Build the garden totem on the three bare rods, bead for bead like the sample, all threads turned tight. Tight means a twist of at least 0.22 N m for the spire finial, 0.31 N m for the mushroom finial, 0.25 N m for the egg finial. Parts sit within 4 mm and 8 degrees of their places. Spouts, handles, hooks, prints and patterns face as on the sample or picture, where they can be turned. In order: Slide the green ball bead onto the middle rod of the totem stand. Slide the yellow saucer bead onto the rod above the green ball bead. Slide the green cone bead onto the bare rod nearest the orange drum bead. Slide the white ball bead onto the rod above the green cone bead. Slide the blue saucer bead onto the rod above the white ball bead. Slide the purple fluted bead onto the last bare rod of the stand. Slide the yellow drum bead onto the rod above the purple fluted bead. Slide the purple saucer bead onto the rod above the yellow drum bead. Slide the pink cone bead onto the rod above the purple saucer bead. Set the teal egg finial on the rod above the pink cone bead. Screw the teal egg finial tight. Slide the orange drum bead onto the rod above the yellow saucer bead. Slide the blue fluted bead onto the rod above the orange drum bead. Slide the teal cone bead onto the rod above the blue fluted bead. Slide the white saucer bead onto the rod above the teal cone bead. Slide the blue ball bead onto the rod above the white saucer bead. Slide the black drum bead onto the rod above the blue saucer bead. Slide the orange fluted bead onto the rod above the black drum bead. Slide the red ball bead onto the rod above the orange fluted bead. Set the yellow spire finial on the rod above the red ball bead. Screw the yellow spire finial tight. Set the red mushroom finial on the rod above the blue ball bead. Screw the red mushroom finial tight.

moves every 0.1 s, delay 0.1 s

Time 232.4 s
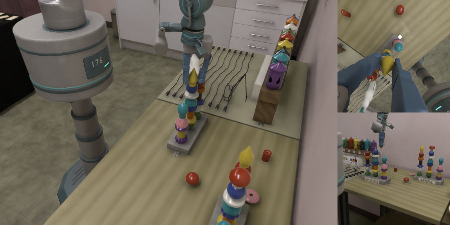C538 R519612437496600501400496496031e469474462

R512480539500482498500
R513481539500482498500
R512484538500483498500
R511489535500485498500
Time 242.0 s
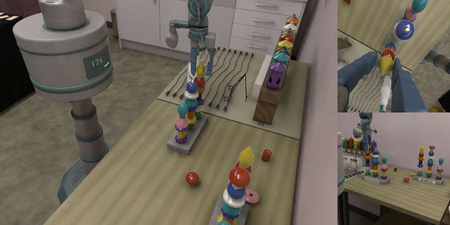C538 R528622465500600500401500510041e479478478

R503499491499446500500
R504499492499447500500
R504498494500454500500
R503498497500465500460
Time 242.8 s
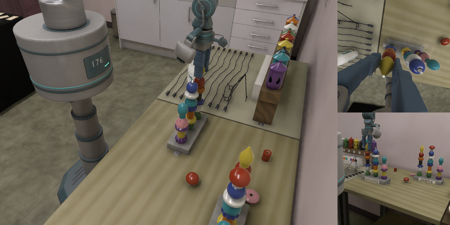C538 R531623461500600500450500414031e479479476

hold
hold
R497498501500512499500
R495499502500526499500
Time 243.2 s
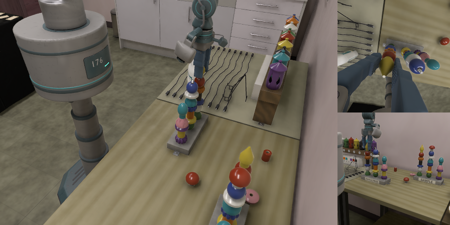C538 R531623461500600499448499415031e479479476

R494499504501540499500
R494499506501550500500
R495499508501554500500
R496499509501554499500
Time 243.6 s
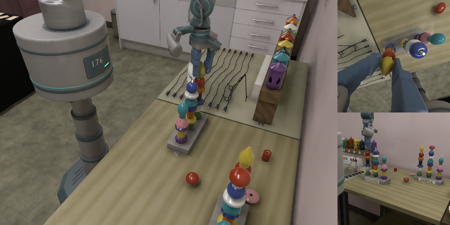C538 R529623463499600499407499463031e479479477

R498499510501554499500
R500499510501554499500
R501499510501554498500
R503499509501554498500
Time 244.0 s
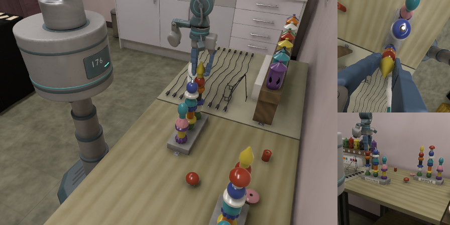C538 R529623466499600499409499542031e479478479

R505499509501554499500
R506499507500554499500
R508499506499554499500
R508499505499554499500
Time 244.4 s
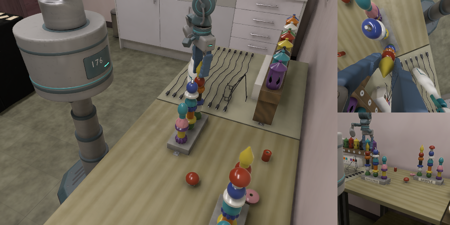C538 R531623468499600500469499595031e480479480

R509499503499554498500
R509499501499554499500
R509498499499554499500
R509498497499555499500
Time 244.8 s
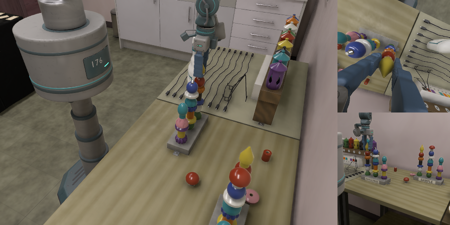C538 R534623468499600501548500588031e482480480

R508498496499555499500
R507498495499554500500
R505498494499554500500
R504498493499554500500
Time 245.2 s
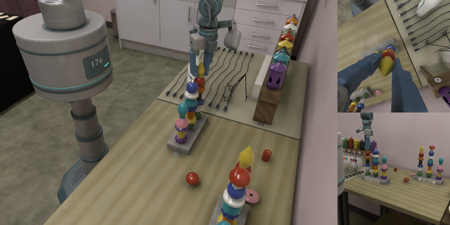C538 R537623466500600501597500525031e482482479

R502498492499554500500
R500498492499555500500
R498498492500555501500
R497498493500555501500
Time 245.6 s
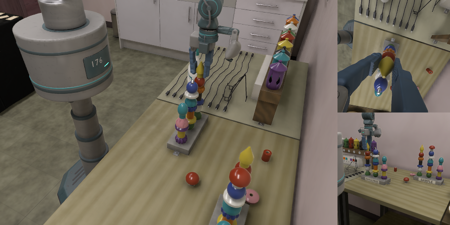C538 R536623463501600500585499447031e482482477

R495498494500554501500
R494498496500553500500
R494498497500546500500
R495498498501535500500
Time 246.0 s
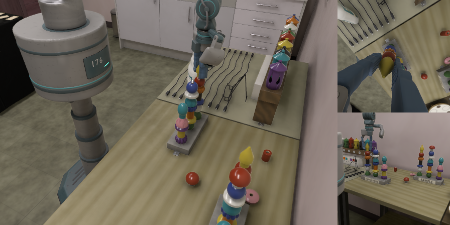C538 R534623461500600499521499402031e481481476

R497497499501520500500
hold
hold
hold
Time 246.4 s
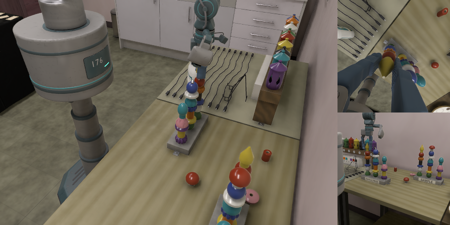C538 R533623461500600499497499400031e481481476

R500497499501500500510
hold
hold
hold
hold
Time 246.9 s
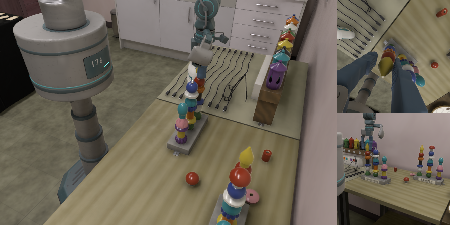C538 R533623460500600500496500400041e480481476

hold
R501499499500487500500
R503499499500473500500
R505499501500460500500
